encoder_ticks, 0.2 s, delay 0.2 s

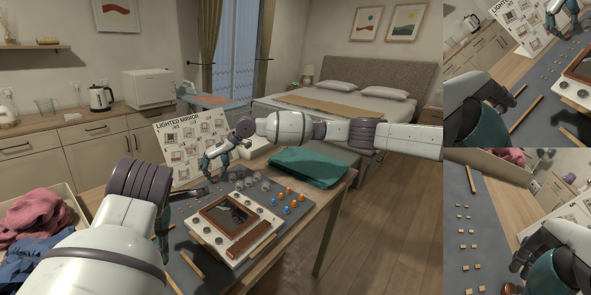R joints 94 36 -76 77 83 -50 -15, 879 -111 65, 3 3 -100, 65 76 5, 32, tips 21 32 153, 34 84 154, 9 84 155. L joints 61 61 -32 123 58 -77 27, 648 278 171, 0 0 -100, -94 34 0, 119, tips 21 12 152, 30 -128 154, 6 -128 154. Torso joints 477. Base. Camera 259 440 599, 65 -62 -44, -68 -73 2
3112,2462,1187,2920,2995,1483,1880,32,21,32,153,34,84,154,9,84,155,2740,2741,1686,3449,2712,1177,2352,119,21,12,152,30,-128,154,6,-128,154,477,0,0,2048

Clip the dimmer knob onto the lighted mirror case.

3105,2460,1188,2915,2991,1490,1877,26,21,36,153,34,81,154,9,80,155,2740,2741,1686,3449,2712,1176,2351,119,22,12,152,30,-128,154,6,-128,154,477,0,0,2048
